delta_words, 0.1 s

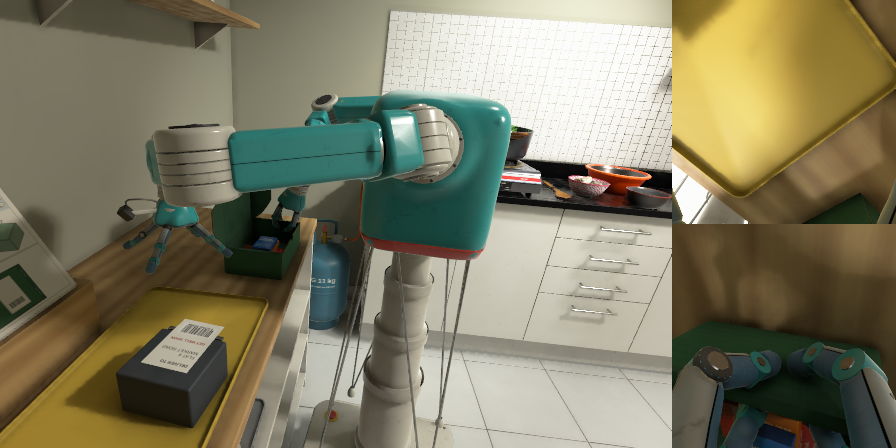R -133 446 1059, -33 94 3, 59 24 -77, 12, tips 0 -12 121, 12 0 121, 0 13 121, -12 0 121. L -295 372 681, 0 100 -10, -100 1 6, 126, tips 0 103 101, 104 0 100, 0 -104 100, -104 0 100. Base. Camera 1303, 3 37 93, 100 -7 0

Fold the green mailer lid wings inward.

R right 0 close 12t500514491i479500486m500479486r521500485 L right 2 up 1 away 9t500502498i502500498m500499498r498500498 B500500500
